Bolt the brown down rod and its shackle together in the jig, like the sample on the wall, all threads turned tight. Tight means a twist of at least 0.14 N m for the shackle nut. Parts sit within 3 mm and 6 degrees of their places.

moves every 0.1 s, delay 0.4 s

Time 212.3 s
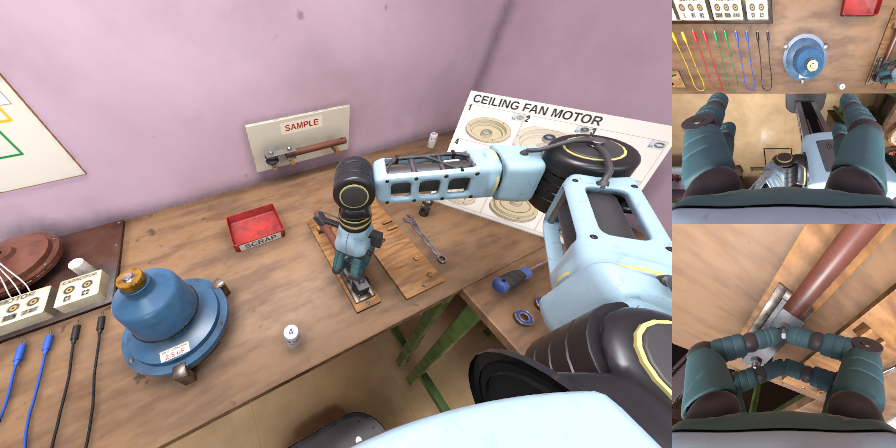C548 R513623327507600495552500585003t519490608i519509609m481505607r481495607e584556319 L410518284500600500590500543112t519566631i519434631m481434631r481566631e409500216 E475547

R498500497500516500500
hold
R500500499
hold
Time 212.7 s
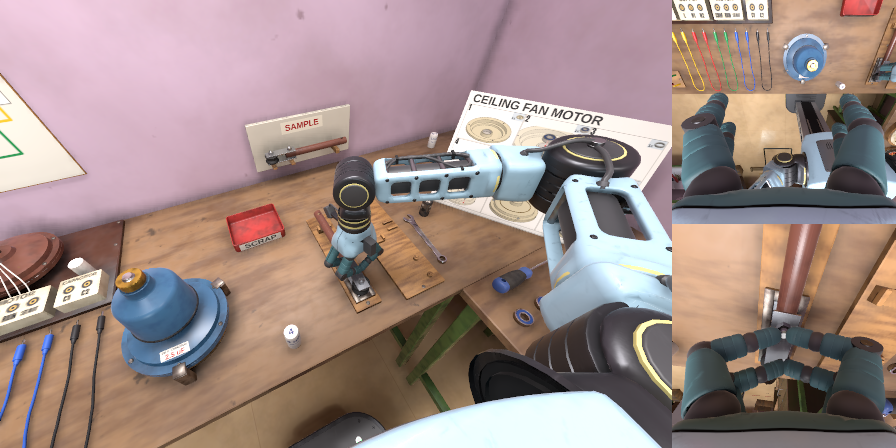C548 R511622326505600493583500556003t519490609i519510609m481505607r481495607e584557319 L410518284500600500590500543112t519566631i519434631m481434631r481566631e410500216 E475547

hold
Rt500509493i500486489m500490491r500510491
Rt500503498i500495497m500496497r500504497
Rt500499500i500501500m500501500r500499500
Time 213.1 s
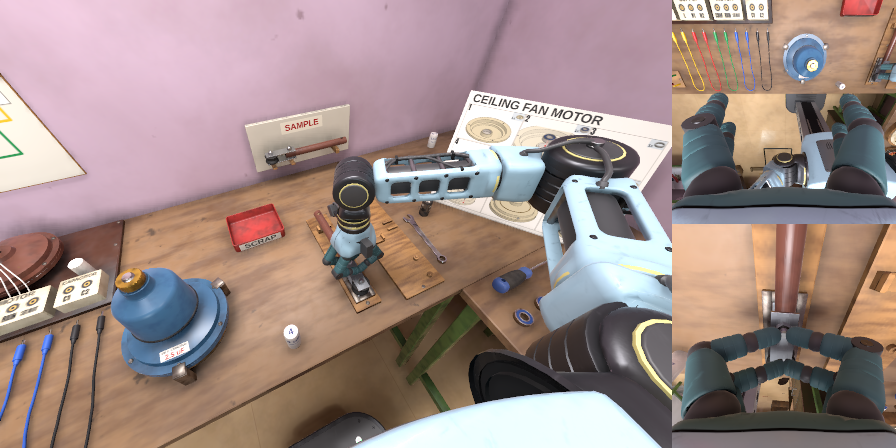C548 R511622326504600492586500550003t519490609i519510609m481505607r481495607e584557319 L410518284500600500590500543112t519566631i519434631m481434631r481566631e410500217 E475547

Rt500497500i500504500m500503500r500497500
Rt500494500i500506500m500505500r500495500
Rt500491500i500509500m500510500r500491500
Rt500495500i500505500m500509501r500492501
Rr500494501
hold
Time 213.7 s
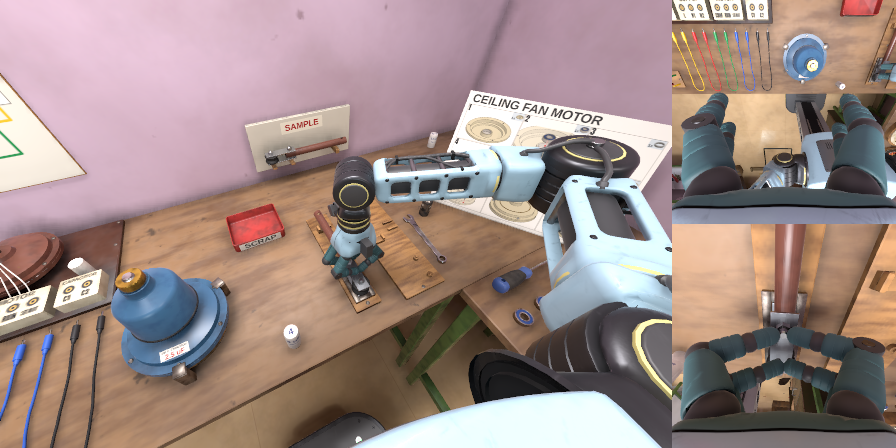C548 R511622326504600492587500550007t519488609i519511609m481507608r481492608e584557319 L410518284500600500590500543112t519566631i519434631m481434631r481566631e409500217 E475547

Rm500502501r500498501
hold
hold
R500488499501499500500t500491503i500510503m500510503r500490503
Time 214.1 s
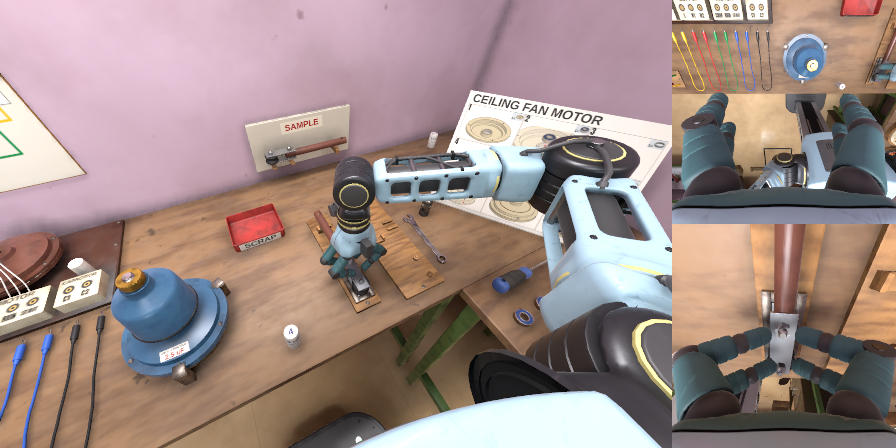C548 R511623326504600492587500550019t519482609i519517609m481516608r481484608e584557319 L410518284500600500590500543112t519566631i519434631m481434631r481566631e409500216 E475547

R501475499502497501500t500479514i500523516m500523516r500476516
R502459499502495501500t500471521i500532521m500532521r500467521
R506448498503494502500t500462517i500540517m500540517r500460517
R513441498503493502500t500474508i500529508m500529508
R522440498503493502500t500486502i500516502r500484502
R530445497503492502500t500495500i500506500m500507500r500494500
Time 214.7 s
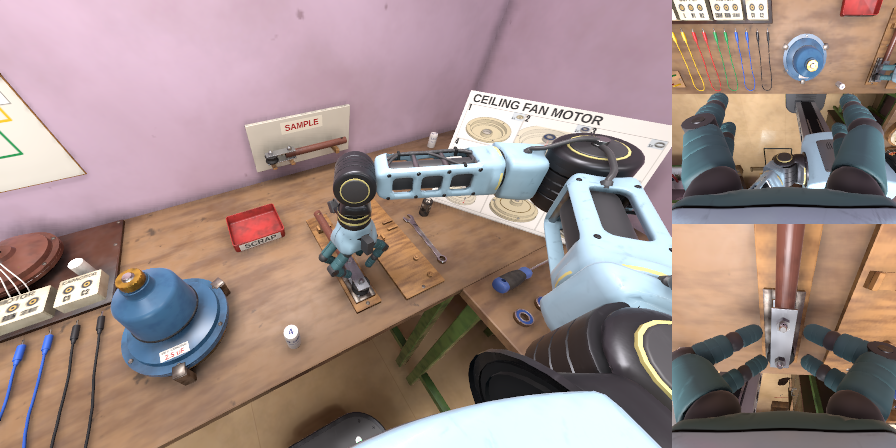C548 R511619326504600493586500551047t519468619i519531619m481531619r481469619e584556319 L410518284500600500590500543112t519566631i519434631m481434631r481566631e410500216 E475547

R535452497502492501500
R533463497502493501500m500501500
R527472498502494501500
R518483498
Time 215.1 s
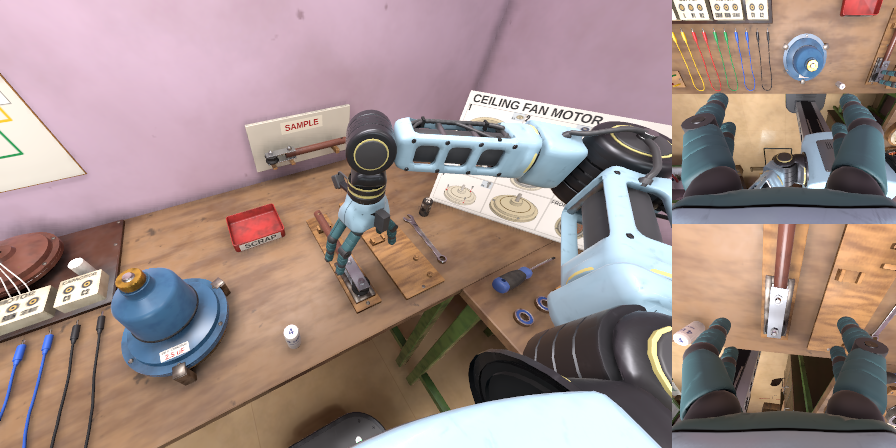C548 R515601325502600497582500557112t519436631i519564631m481564631r481436631e589551316 L410518284500600500590500543112t519566631i519434631m481434631r481566631e410500216 E475547

hold
R504496499
hold
hold
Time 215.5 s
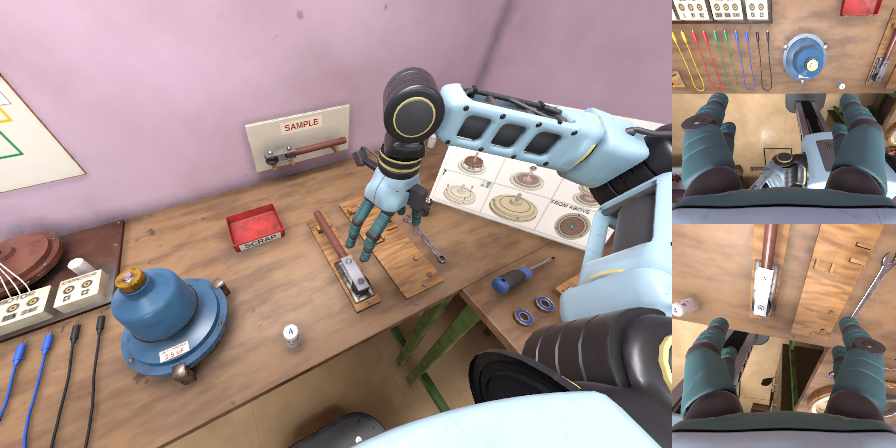C548 R525589325499600500577500563112t519434631i519566631m481566631r481434631e598549309 L409518284500600500590500543112t519566631i519434631m481434631r481566631e409500217 E475547

hold
hold
hold
hold
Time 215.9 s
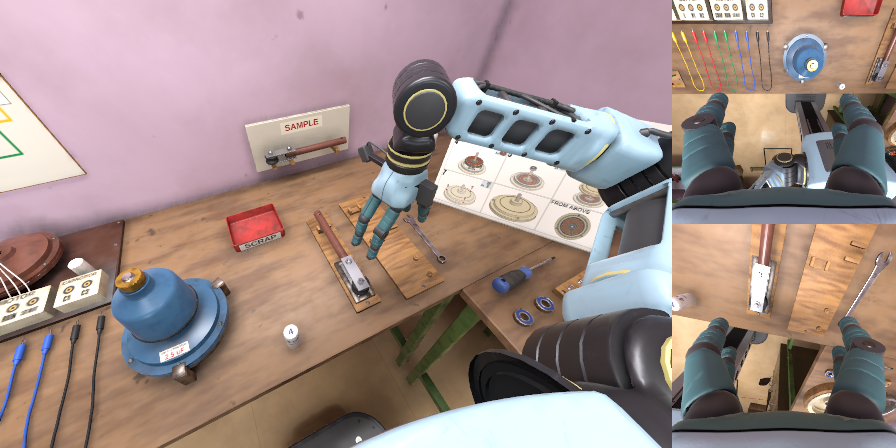C548 R526588325500600500577500564112t519434631i519566631m481566631r481434631e599549309 L409518284500600500590500543112t519566631i519434631m481434631r481566631e409500217 E475547

hold
hold
hold
hold
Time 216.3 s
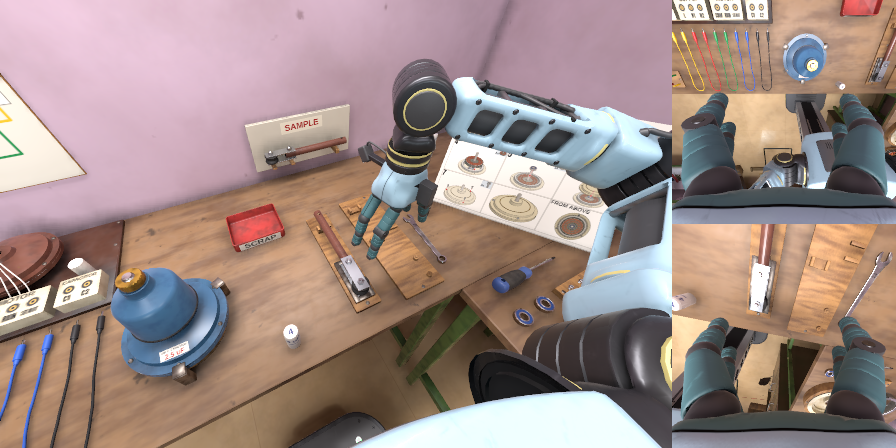C548 R526588325500600500577500564112t519434631i519566631m481566631r481434631e599549309 L409518284500600500590500543112t519566631i519434631m481434631r481566631e409500217 E475547

hold
hold
hold
hold
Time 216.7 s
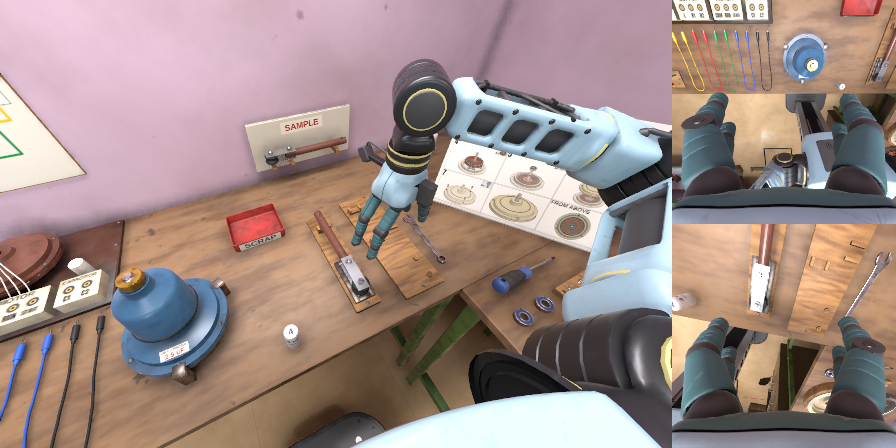C548 R526588325500600500577500564112t519434631i519566631m481566631r481434631e599549309 L409518284500600500590500543112t519566631i519434631m481434631r481566631e409500217 E475547

done
